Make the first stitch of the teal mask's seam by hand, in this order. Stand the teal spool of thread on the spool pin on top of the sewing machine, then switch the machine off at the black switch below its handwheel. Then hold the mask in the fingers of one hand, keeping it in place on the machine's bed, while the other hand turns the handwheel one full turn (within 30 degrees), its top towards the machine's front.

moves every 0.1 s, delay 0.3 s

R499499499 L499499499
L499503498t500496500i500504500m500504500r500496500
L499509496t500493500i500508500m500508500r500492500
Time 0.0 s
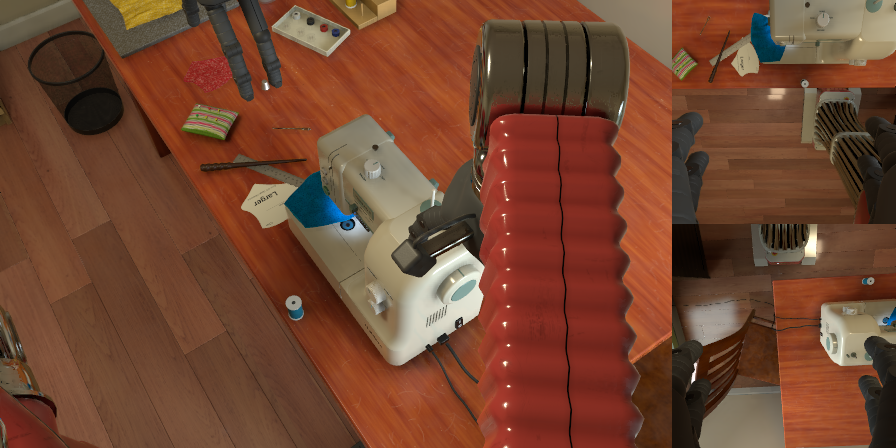C557 R523630317499600500449500586126t518426647i518574647m482574647r482426647e509589238 L460639405500600500551500414126t518574647i518426647m482426647r482574647e383595378

R499498500 L498520494500502497500t500490500i500510500m500510500r500490500
L498531491499504494500t500489500i500510500m500510500r500490500
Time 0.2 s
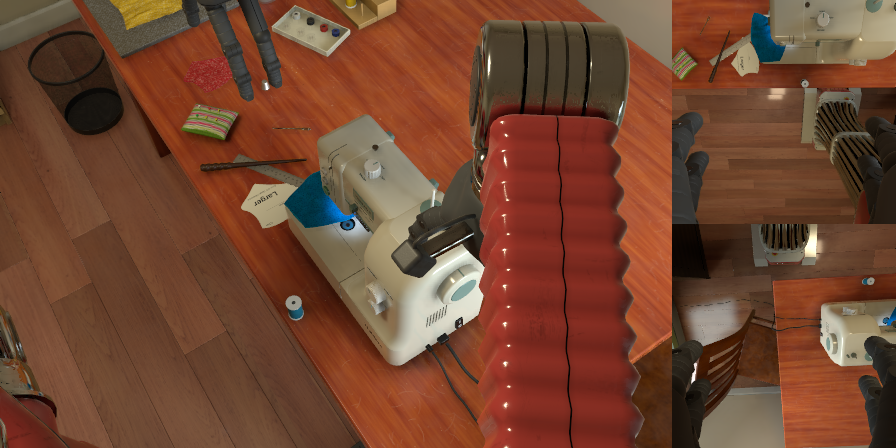C557 R523630317499600500449500586126t518426647i518574647m482574647r482426647e509589238 L460639405500600500551500414126t518574647i518426647m482426647r482574647e383595378

L496541489498507491500t500491500i500510500m500510500r500490500
L496548486498510488500t500493500i500511500m500511500r500489500
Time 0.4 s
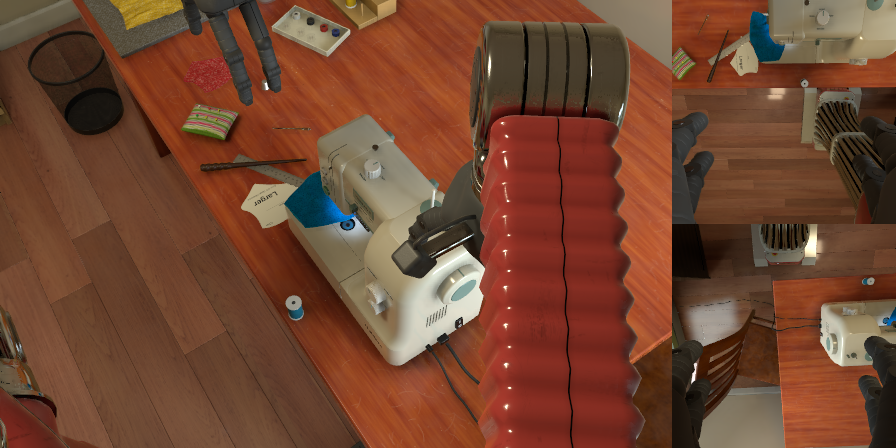C557 R523630317499600500449500586126t518426647i518574647m482574647r482426647e509589238 L460644404501600500550499414118t518567647i518434647m482434647r482566647e381596379

L496552485498511485500t500495500i500511500m500511500r500489500
L496554484499511484500t500495500i500511500m500511500r500489500
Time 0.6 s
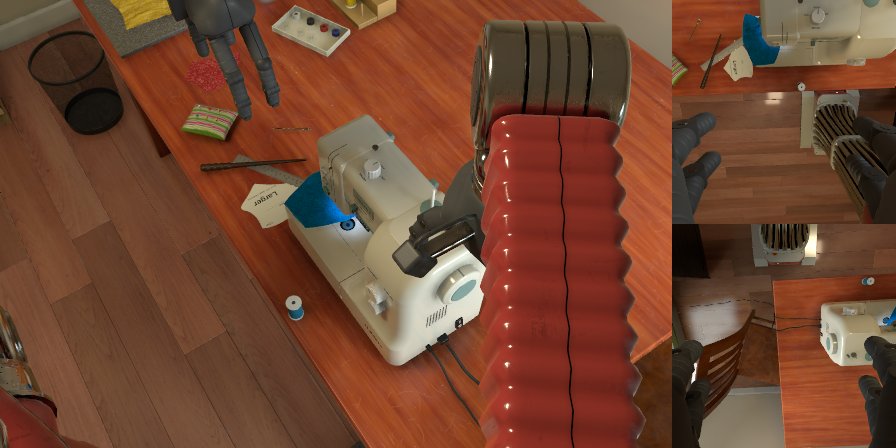C557 R523630317499600500449500586126t518426647i518574647m482574647r482426647e509589238 L460650402505600499548497412108t518562647i518438647m482438647r482562647e379598381

L496548485499510486500t500494500i500511500m500511500r500489500
L497542486500509488500t500493500i500511500m500511500r500489500
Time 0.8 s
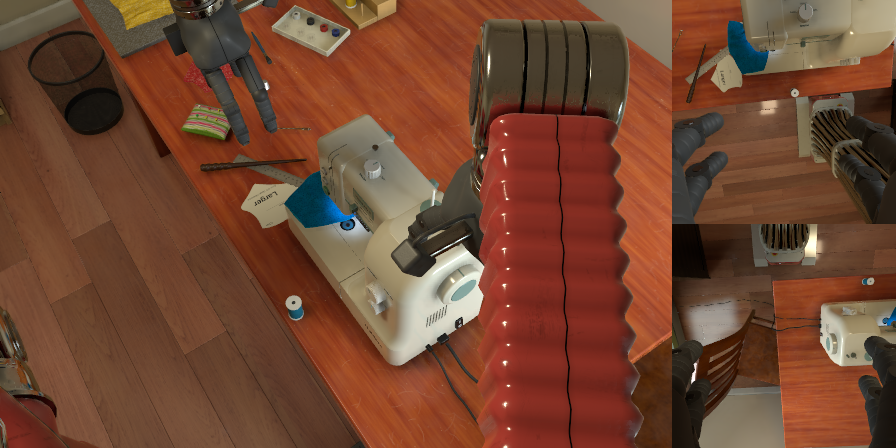C557 R523630317499600500449500586126t518426647i518574647m482574647r482426647e509589238 L459660399514599497540492409097t518557647i518445647m482445647r482555647e372605384

L498537488500508489500t500492500i500512500m500512500r500488500
L498531490500507491500t500491500i500512500m500512500r500488500e488585513
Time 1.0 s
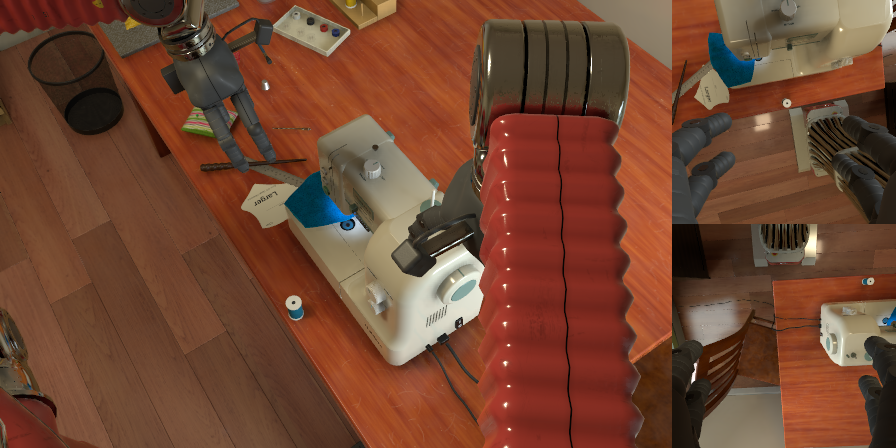C557 R523630317499600500449500586126t518426647i518574647m482574647r482426647e509589238 L459671396525597495532487406088t518554647i518451647m482451647r482549647e364617389

Re500500500 L499524492500506493500t500491500i500512500m500512500r500488500e501592510
L499519494501504494500t500491500i500505500m500505500r500495500e510587504
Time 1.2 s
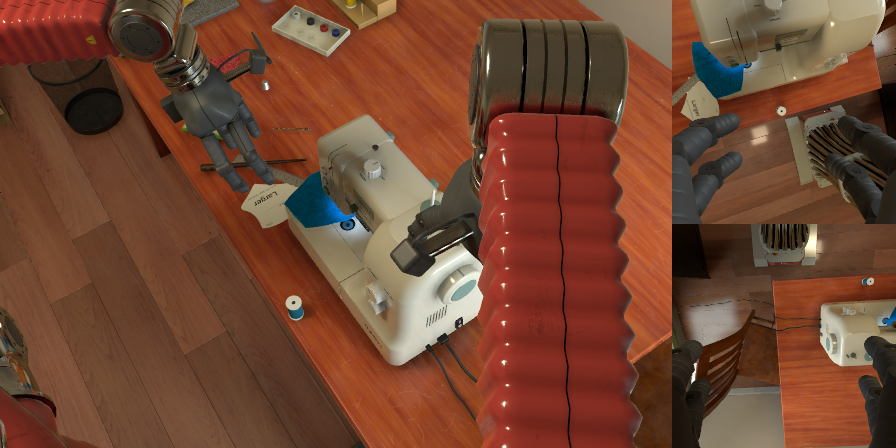C557 R523630317499600500449500586126t518426647i518574647m482574647r482426647e509589238 L459680394532594494525485404077t518550647i518457647m482457647r482543647e359629392

L499517494501503495500t500491500i500505500m500505500r500495500e508565497
L498518494500503495500t500491500i500504500m500504500r500496500e502548492
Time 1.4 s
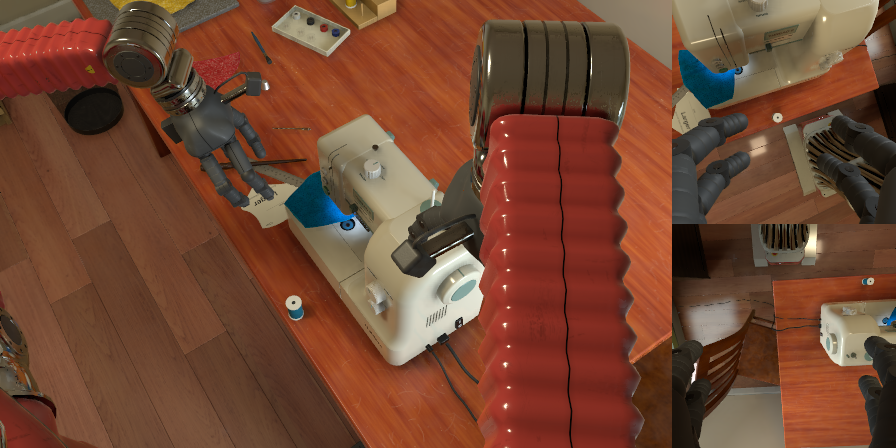C557 R523630317499600500449500586126t518426647i518574647m482574647r482426647e509589238 L458686392538592492519484403064t518544647i518464647m482464647r482536647e356645394

L497518495500504495500t500495500e498540489
L498529492501506492500t500494500
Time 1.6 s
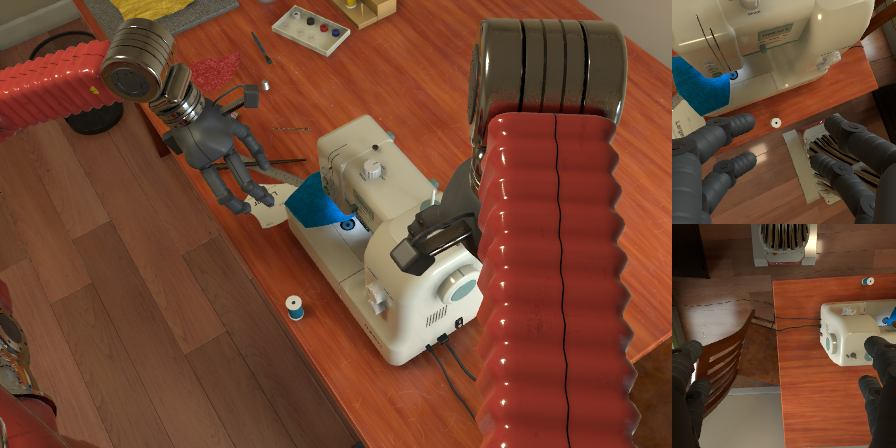C557 R523630317499600500449500586126t518426647i518574647m482574647r482426647e509589238 L459690391542590491516484403055t518539647i518468647m482468647r482532647e358664395

L498542488502508488500t500497499i500504499m500504499r500496499
L497551486503508485500t500499500i500500499m500500499r500500499
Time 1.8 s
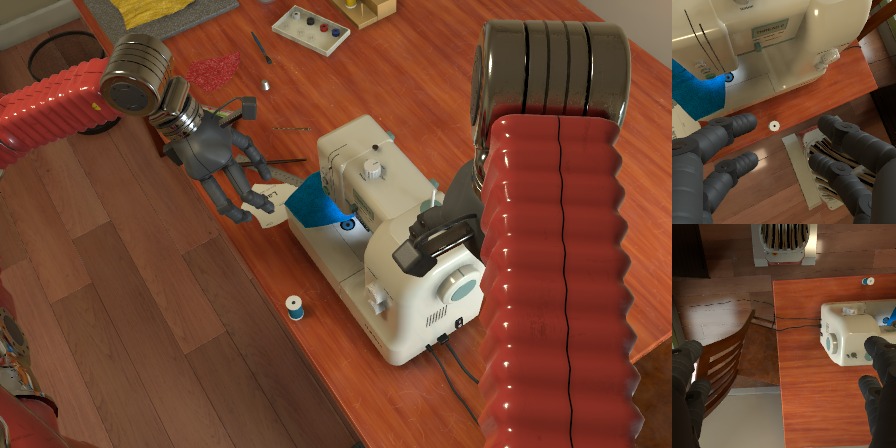C557 R523630317499600500449500586126t518426647i518574647m482574647r482426647e509589238 L459693389545589490513483402047t518533647i518471647m482471647r482529647e359675394

L497553486504508484500t500498500i500499500m500499500r500501500e477559443
L498555487504509484500e474545441
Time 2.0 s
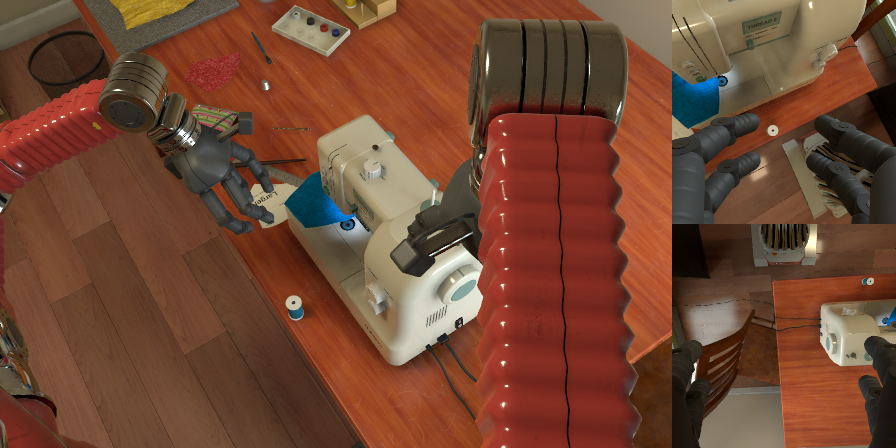C557 R523630317499600500449500586126t518426647i518574647m482574647r482426647e509589238 L459700388550586489507483402043t518531647i518472647m482472647r482528647e358685390

L499556489505509484500
L501555493505508484500
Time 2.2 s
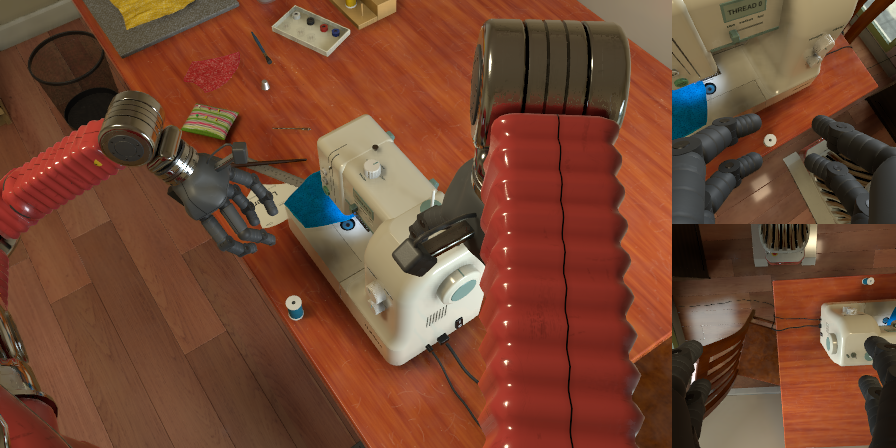C557 R523630317499600500449500586126t518426647i518574647m482574647r482426647e509589238 L458711385559580488500485401041t518530647i518473646m482473646r482527646e355701380

L504555496506507484500
L506553500505506487500
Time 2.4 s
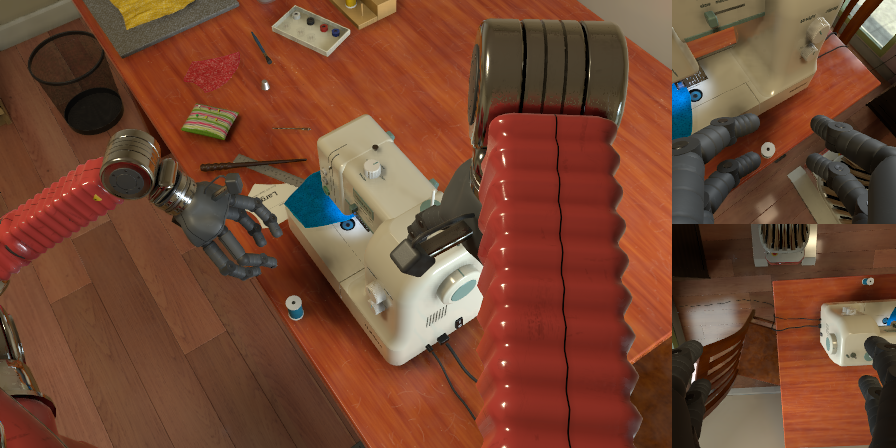C557 R523630317499600500449500586126t518426647i518574647m482574647r482426647e509589238 L458722382567573486491488401041t518528647i518472647m482472647r482528647e350711368

L506545503504504491500
R500499500 L506535504502502495500
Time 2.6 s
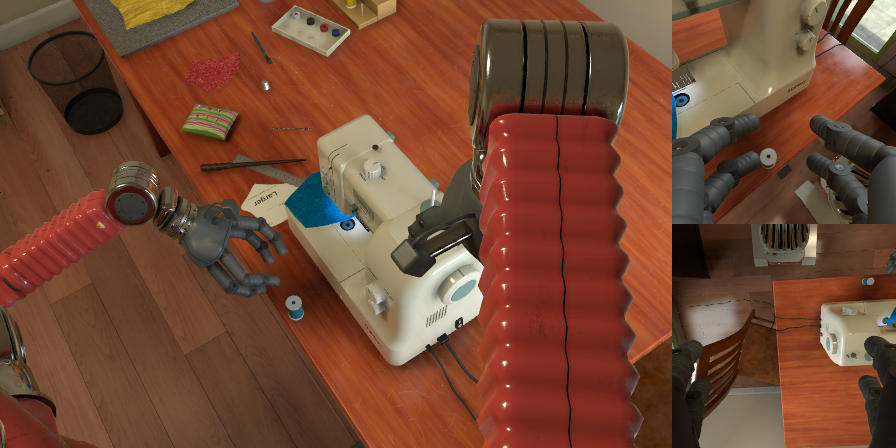C557 R523630317499600500449500586126t518426647i518574647m482574647r482426647e509589238 L460737381576563484484495402041t518528647i518472647m482472647r482528647e346720351

L504524503
L502512501
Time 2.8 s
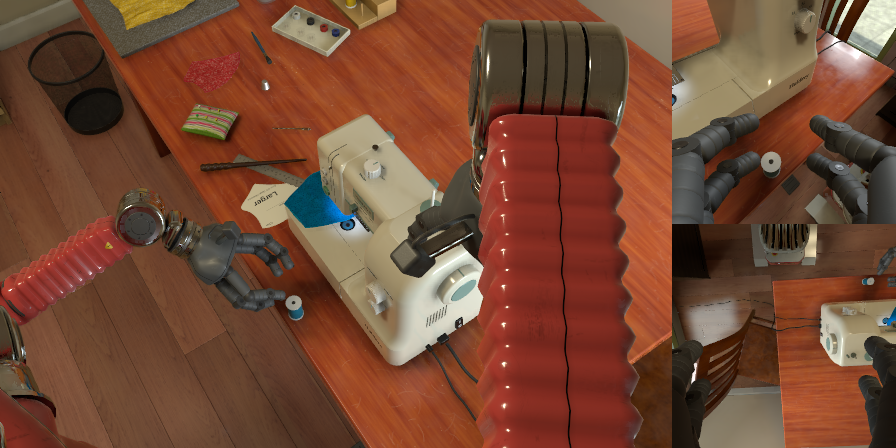C557 R523630317499600500449500586126t518426647i518574647m482574647r482426647e509589238 L461744381579560484481498402041t518528647i518472647m482472647r482528647e346722348

hold
L500499500
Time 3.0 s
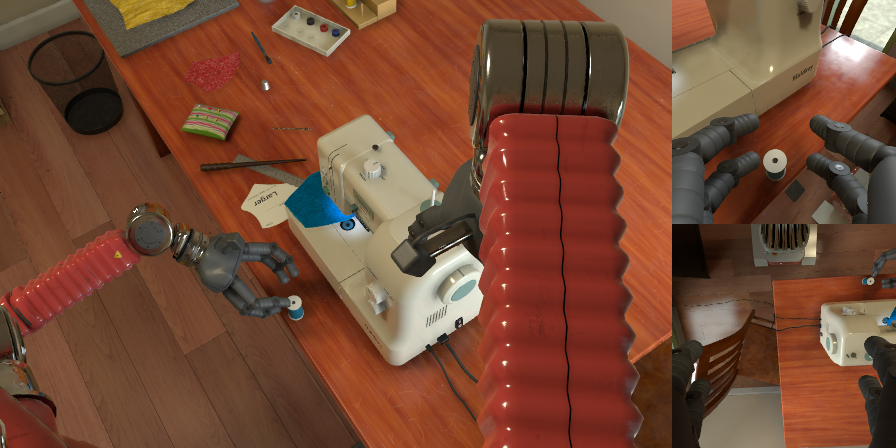C557 R523630317499600500449500586126t518426647i518574647m482574647r482426647e509589238 L462751382580557483480500402041t518528647i518472647m482472647r482528647e347724345

Le502502499
hold
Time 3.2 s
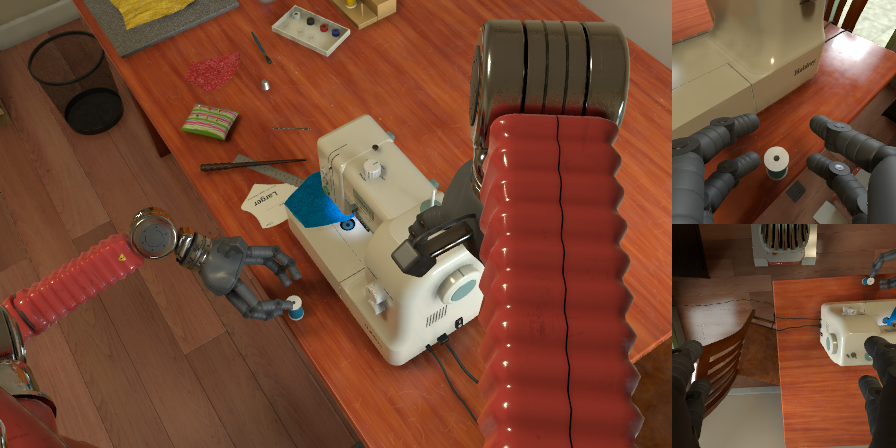C557 R523630317499600500449500586126t518426647i518574647m482574647r482426647e509589238 L462754382580557483480500402041t518528647i518472647m482472647r482528647e348725344

hold
hold
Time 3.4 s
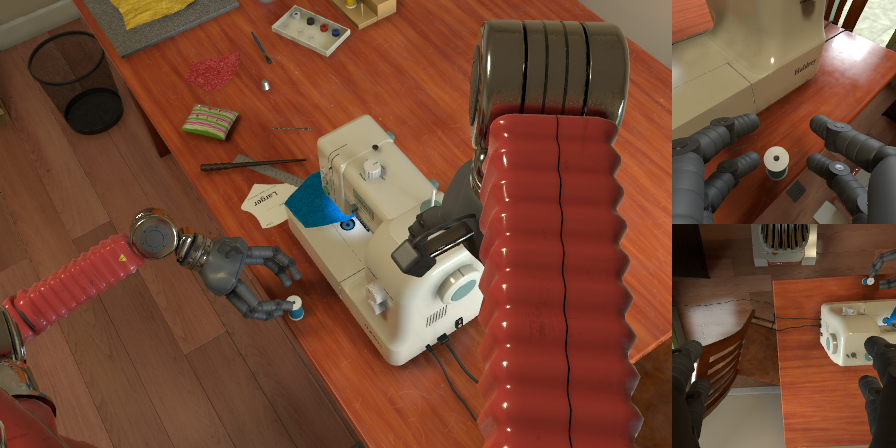C557 R523630317499600500449500586126t518426647i518574647m482574647r482426647e509589238 L462754382580557483480500402041t518528647i518472647m482472647r482528647e348725344

hold
hold
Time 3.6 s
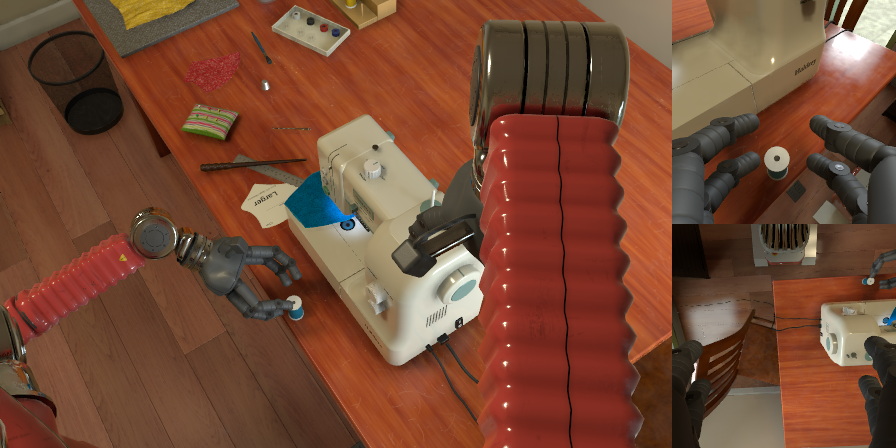C557 R523630317499600500449500586126t518426647i518574647m482574647r482426647e509589238 L462753382580557483480500402041t518528647i518472647m482472647r482528647e349726344

L499498499
hold
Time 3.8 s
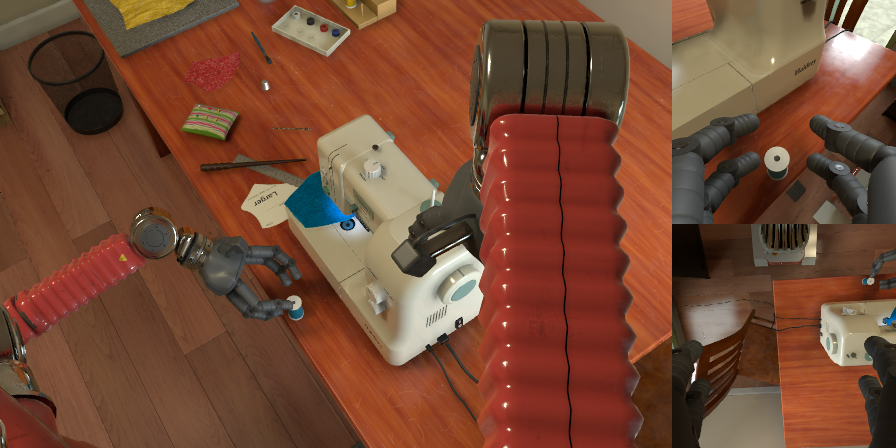C557 R523630317499600500449500586126t518426647i518574647m482574647r482426647e509589238 L462753382580557483480500402041t518528647i518472647m482472647r482528647e349726344

hold
L500498500
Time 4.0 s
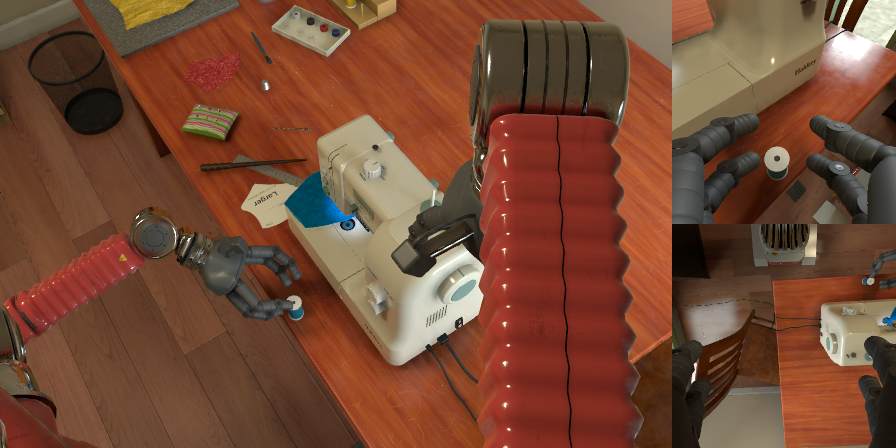C557 R523630317499600500449500586126t518426647i518574647m482574647r482426647e509589238 L462753382580557483480500402041t518528647i518472647m482472647r482528647e349726344

hold
L501499500
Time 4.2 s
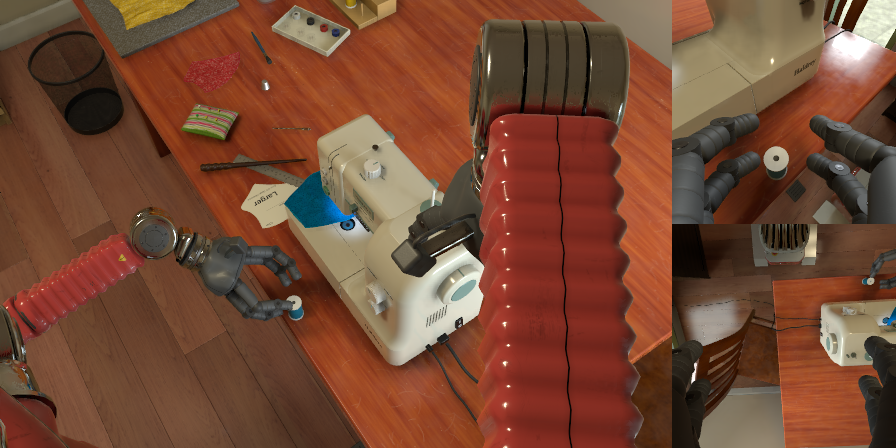C557 R523630317499600500449500586126t518426647i518574647m482574647r482426647e509589238 L462753382580557483480500402041t518528647i518472647m482472647r482528647e348725344

L503503501
L506509502
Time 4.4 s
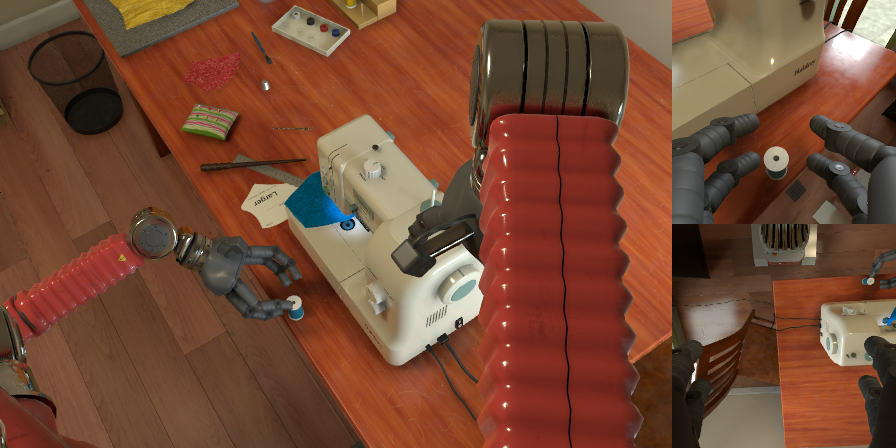C557 R523630317499600500449500586126t518426647i518574647m482574647r482426647e509589238 L462753382580557483480500402041t518528647i518472647m482472647r482528647e348725344

L509516502
L509520502
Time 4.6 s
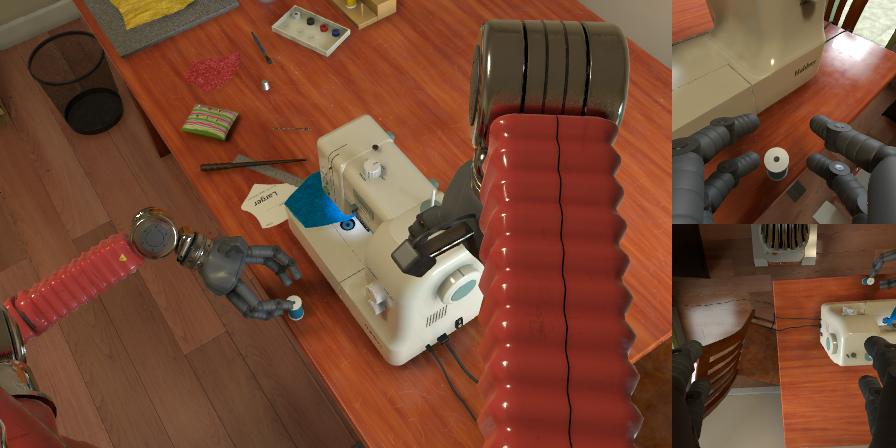C557 R523630317499600500449500586126t518426647i518574647m482574647r482426647e509589238 L463754382580557483480500402041t518528647i518472647m482472647r482528647e349726344

L506520501
L502518500
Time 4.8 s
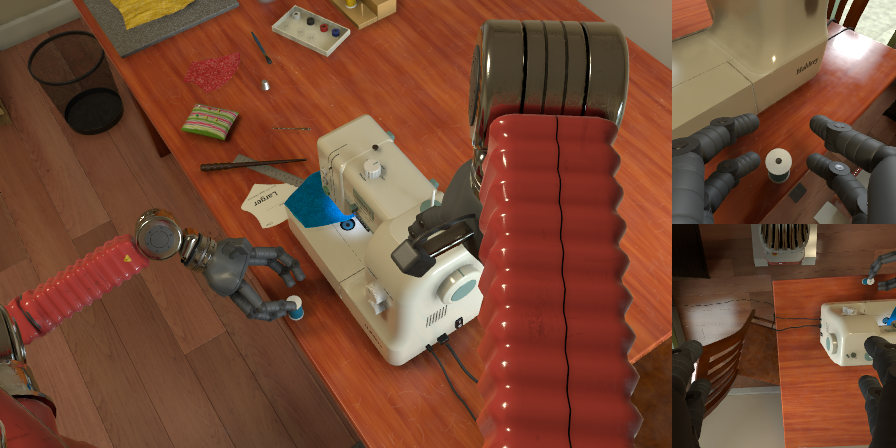C557 R523630317499600500449500586126t518426647i518574647m482574647r482426647e509589238 L464756383580557483480500402041t518528647i518472647m482472647r482528647e350726344

L500515500
L500510500500501500500
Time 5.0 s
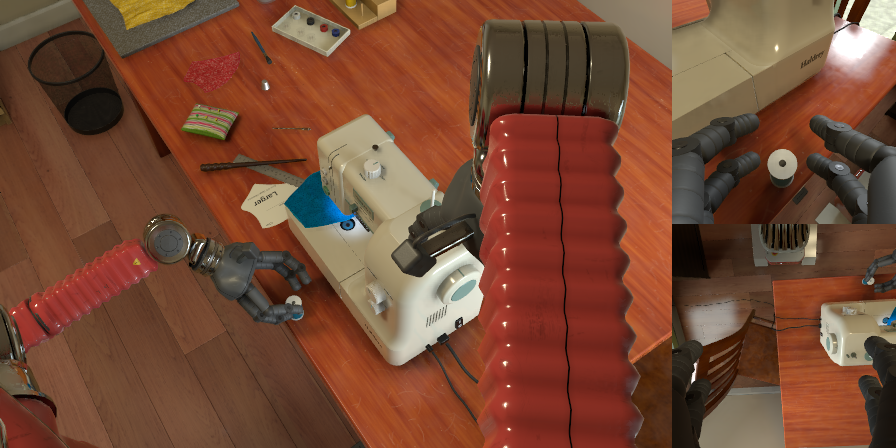C557 R523630317499600500449500586126t518426647i518574647m482574647r482426647e509589238 L466760383580557483480500402041t518528647i518472647m482472647r482528647e352728345

L500504500
hold
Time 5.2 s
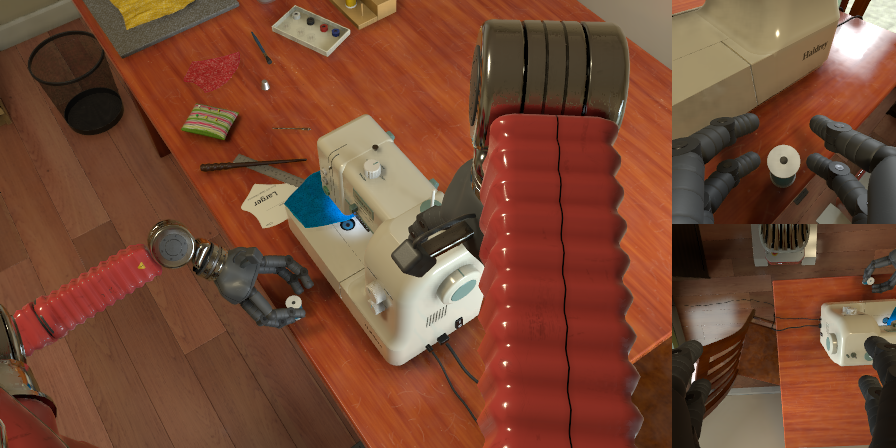C557 R523630317499600500449500586126t518426647i518574647m482574647r482426647e509589238 L466764383580557483480500402041t518528647i518472647m482472647r482528647e353728344

hold
Lt500497500i500503500m500503500r500497500
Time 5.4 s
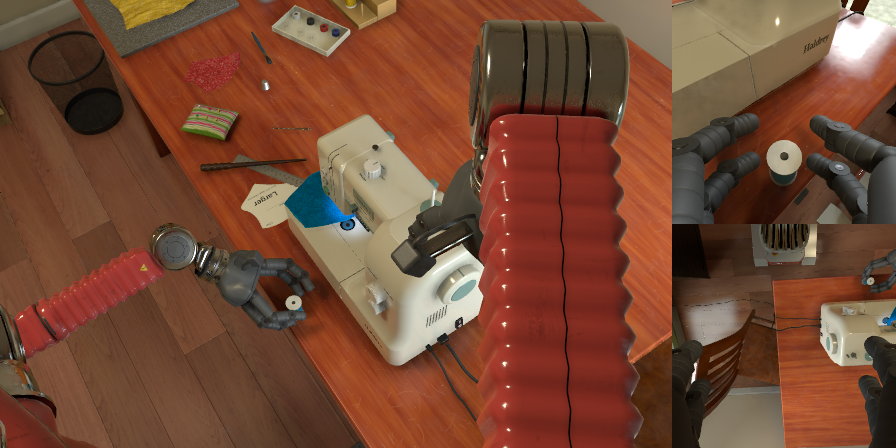C557 R523630317499600500449500586126t518426647i518574647m482574647r482426647e509589238 L466766383580557483479500402041t518528647i518472647m482472647r482528647e354729344

Lt500494500i500506500m500506500r500494500
Li500509500m500509500r500491500
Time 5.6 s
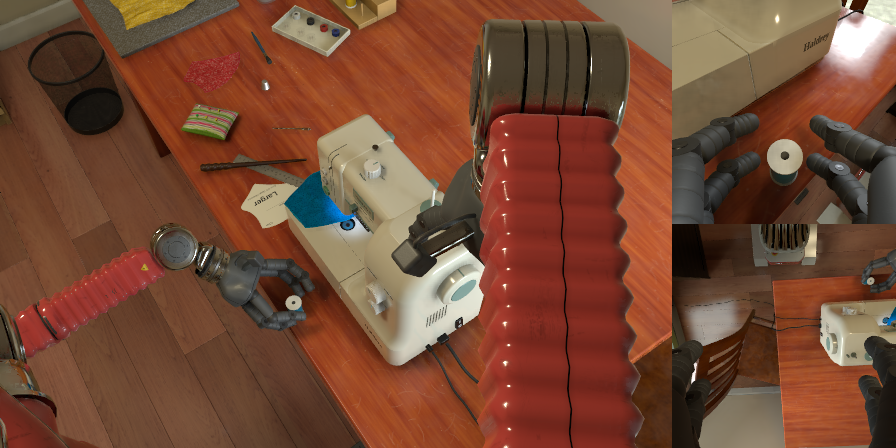C557 R523630317499600500449500586126t518426647i518574647m482574647r482426647e509589238 L466766383580557483479500402041t518528647i518472647m482472647r482528647e354729344

Lt500495500i500505500m500505500r500495500
Lt500495500i500505500m500505500r500495500
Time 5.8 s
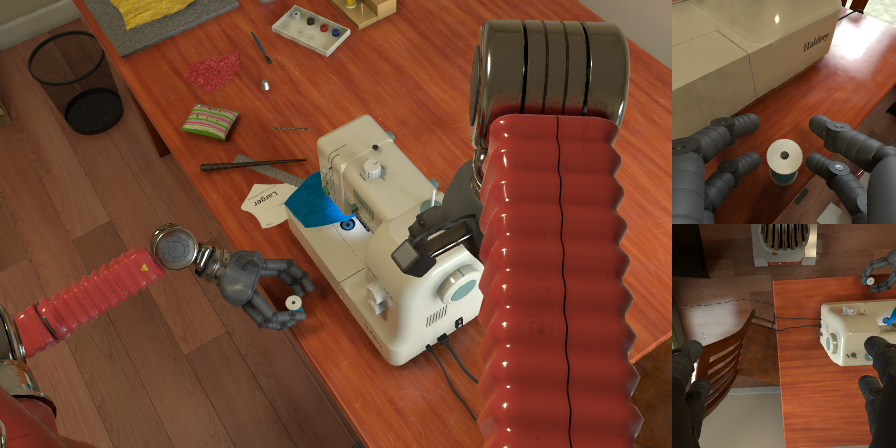C557 R523630317499600500449500586126t518426647i518574647m482574647r482426647e509589238 L466766383580557483479500402038t518527647i518473647m482473647r482527647e354729344

Lt500497499i500503499m500503499r500497499
Lt500495498i500508497m500509497r500491497
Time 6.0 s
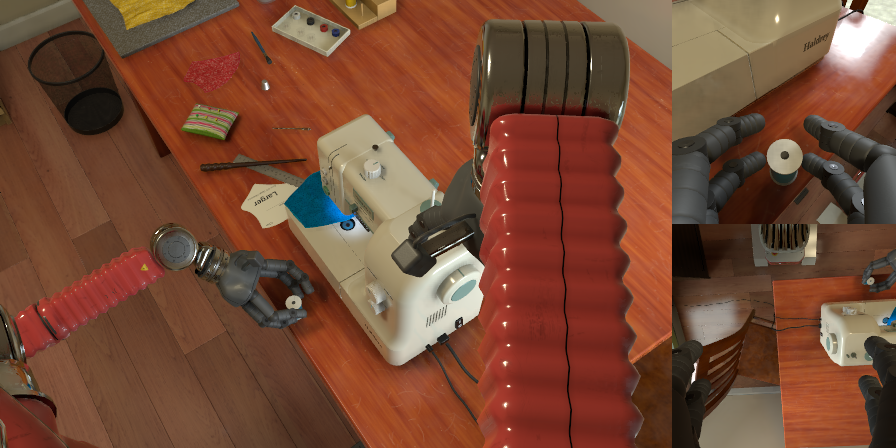C557 R523630317499600500449500586126t518426647i518574647m482574647r482426647e509589238 L466766383580557483479500402029t518523647i518478647m482478647r482522647e354729344

Lt500492497i500513495m500515495r500485495
Lt500491497i500514495m500516494r500484494
